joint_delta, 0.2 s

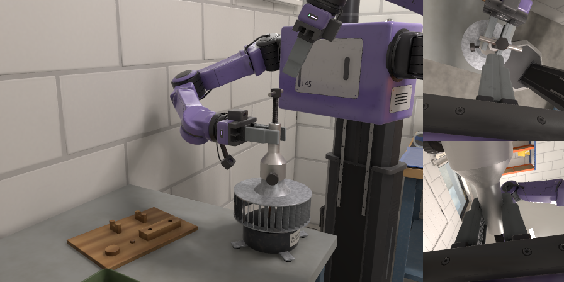R joints 65 35 94 96 153 52 65, 421 91 249, -28 96 1, -96 -28 0, 25. L joints 94 56 116 119 75 109 -30, 421 122 389, 12 -40 -91, -89 -45 9, 0. Torso joints 752. Camera 1036 624 440, -61 -75 -24, -77 63 0

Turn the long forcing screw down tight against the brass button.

R446533543566489380555490 L540475460532412542618500 T501
